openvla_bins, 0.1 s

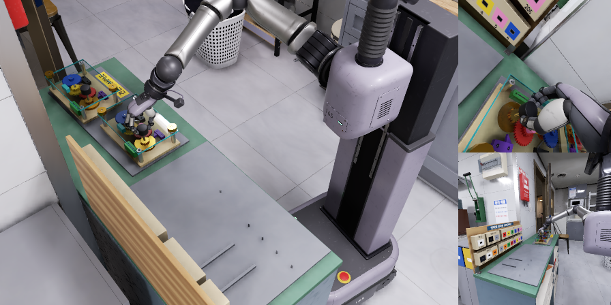R -249 -71 1380, -2 68 74, -92 27 -27, 24, tips 14 22 104, 20 58 105, 5 58 105, -8 36 47. Base. Camera 1054, 0 -68 -74

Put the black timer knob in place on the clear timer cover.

128 128 128 128 128 128 36 128 123 129 129 131 129 128 131 129 128 128 128 128 128 128
